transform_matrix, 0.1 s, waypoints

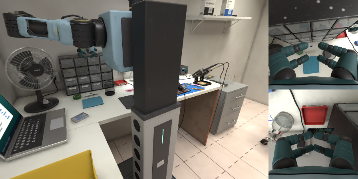R 605 -171 904, 35 -3 -94, 8 100 0, 0, tips 19 -8 109, 19 8 109, -19 6 108, -19 -6 108. L 500 131 1059, 63 -13 -77, -21 -98 0, 20, tips 19 18 109, 19 -18 109, -19 -18 109, -19 18 109. Base. Camera -525 364 1214, 79 -47 -39, -52 -85 -2
right matrix: -0.934 0.078 0.348 0.605 0.073 0.997 -0.027 -0.171 -0.349 0.000 -0.937 0.904; gripper: 0.000; thumb: 0.019 -0.008 0.109; index: 0.019 0.008 0.109; middle: -0.019 0.006 0.108; ring: -0.019 -0.006 0.108
left matrix: 0.749 -0.206 0.630 0.500 -0.158 -0.979 -0.132 0.131 0.643 -0.001 -0.766 1.059; gripper: 0.020; thumb: 0.019 0.018 0.109; index: 0.019 -0.018 0.109; middle: -0.019 -0.018 0.109; ring: -0.019 0.018 0.109
base: 0.000 0.000 0.000

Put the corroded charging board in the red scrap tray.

right matrix: -0.929 0.078 0.361 0.638 0.073 0.997 -0.027 -0.172 -0.362 0.001 -0.932 0.847; thumb: 0.019 -0.004 0.106; index: 0.020 0.002 0.105; middle: -0.019 0.002 0.105; ring: -0.019 -0.003 0.105
left matrix: 0.752 -0.202 0.627 0.500 -0.155 -0.979 -0.130 0.131 0.640 0.001 -0.768 1.059
